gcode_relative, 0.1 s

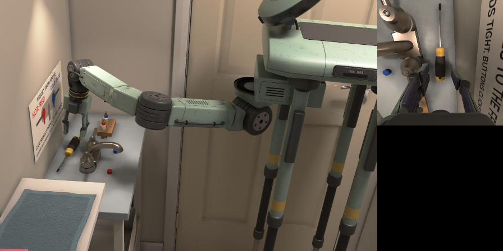R 836 -27 79, 14 -1 -99, 99 -4 14, 50. Camera 331 1394 954, 6 -87 -49, -99 -10 6

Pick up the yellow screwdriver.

G4 P0
